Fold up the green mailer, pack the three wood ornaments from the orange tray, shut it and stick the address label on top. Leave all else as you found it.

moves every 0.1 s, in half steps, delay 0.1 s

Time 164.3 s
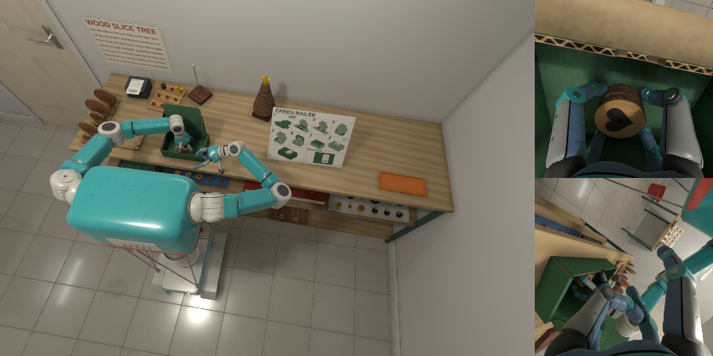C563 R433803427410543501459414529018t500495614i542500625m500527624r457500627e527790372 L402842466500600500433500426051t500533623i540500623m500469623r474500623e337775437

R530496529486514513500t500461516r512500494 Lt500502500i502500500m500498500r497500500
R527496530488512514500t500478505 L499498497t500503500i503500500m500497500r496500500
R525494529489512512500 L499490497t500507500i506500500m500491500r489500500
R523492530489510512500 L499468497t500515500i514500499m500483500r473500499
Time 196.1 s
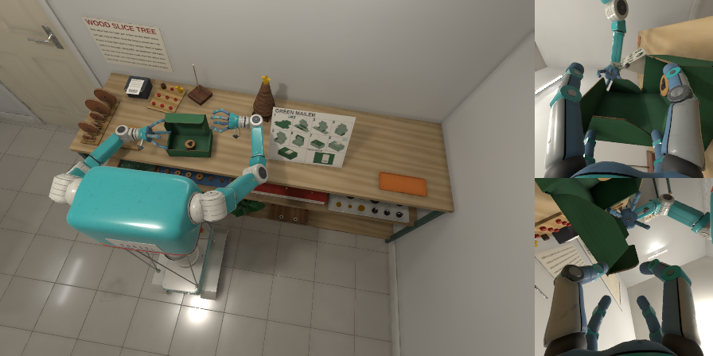C563 R446793475400502504497407464061t500463623i537500623m500537623r464500623e501795401 L381814466600494497502570429126t500573623i573500623m500427623r428500620e292812405

Lr482500490
R498500504 Lt500526483r482500491
R500500504 Lr481500492
hold
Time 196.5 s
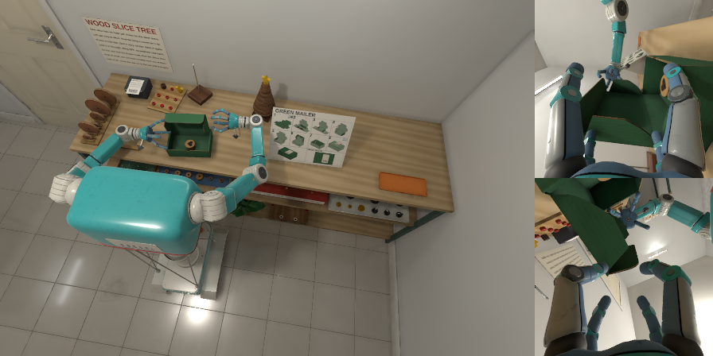C563 R446793475400502504497407464061t500463623i537500623m500537623r464500623e501795401 L381814466600494497502570429126t500572623i573500623m500427623r428500620e292812405

R499500502 Lr481500492
Lt500526484
R500498504498500499500t500496500i504500500m500504500r496500500
R496480525490502488500t500493500i507500500m500507500r492500500 Lr482500491
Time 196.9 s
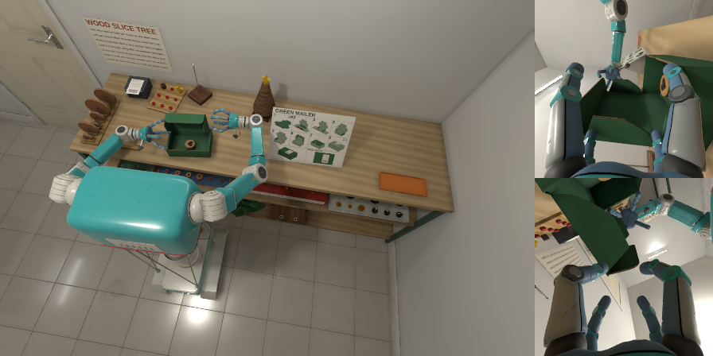C563 R446793475400502504497407464061t500463623i537500623m500537623r463500623e501795401 L381814466600494498502571429126t500572623i573500623m500427623r427500622e292813405

R488458548481504476500 Lt500525484
R483448557477504472500
R480452555477504472500
R467472537483504480500
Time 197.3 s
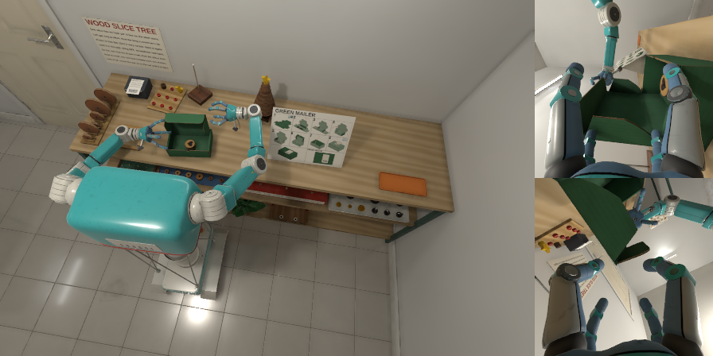C563 R444785485402519505480405477074t500456623i543500623m500543623r456500623e497780412 L381814466600494498502571429126t500572623i573500623m500427623r427500624e291812405

R450492517491502491500
R443504501495502497500
R441508496496500500500e488510501
R452516488493496501500
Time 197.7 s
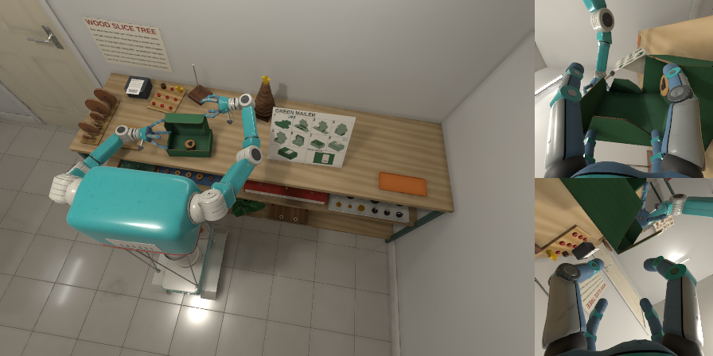C563 R433783487404526505473405484074t500456623i543500623m500544623r456500623e493779414 L381814466600494498502571429126t500572623i573500623m500427623r427500624e292812405

R464520479493492501500 Lt500525485r483500489
R479520464509490500500
R490516451530488500500
R496516448543488500500 Lr483500490
